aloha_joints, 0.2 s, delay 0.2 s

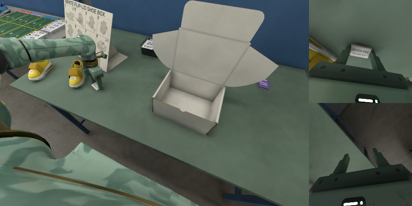R joints 115 67 -111 60 123 -92 45, 539 -607 169, 16 -8 -98, -44 -90 0, 69. L joints 85 71 -95 82 115 -95 23, 445 511 14, -16 5 -99, -31 -95 0, 58. Torso joints 279. Base. Head 25 55. Camera 156 30 503, 52 24 -82, 42 -91 0
[1.480, 1.233, -1.666, 1.428, 2.010, -1.657, 0.394, 0.53, 2.012, 1.169, -1.944, 1.040, 2.148, -1.610, 0.791, 0.63, 0.279, 0.000, 0.000, 0.000, 0.436, 0.960]

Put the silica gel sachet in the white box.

[1.611, 1.289, -1.650, 1.508, 2.112, -1.847, 0.494, 0.50, 2.011, 1.168, -1.944, 1.039, 2.148, -1.608, 0.790, 0.63, 0.279, 0.000, 0.000, 0.000, 0.435, 0.960]
